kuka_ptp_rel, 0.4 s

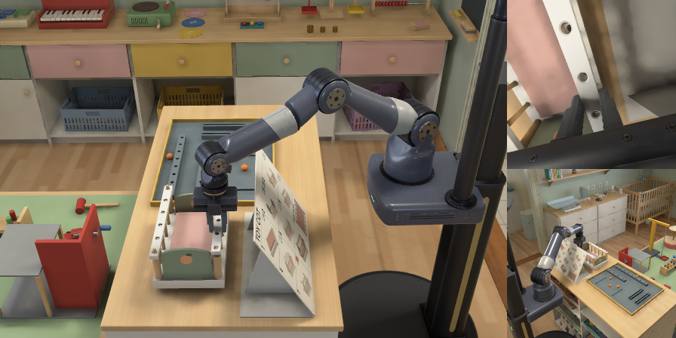R joints -26 64 38 0 78 118, 632 280 154, 0 -1 -100, -100 3 0, 23. Torso joints 589. Base. Camera 532 1481 1196, 0 -81 -58, -100 1 -2

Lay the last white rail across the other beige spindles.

PTP_REL {A1 0.03, A2 0.61, A3 0.52, A4 0.00, A5 -1.15, A6 -0.02}
GRIP(0.0)
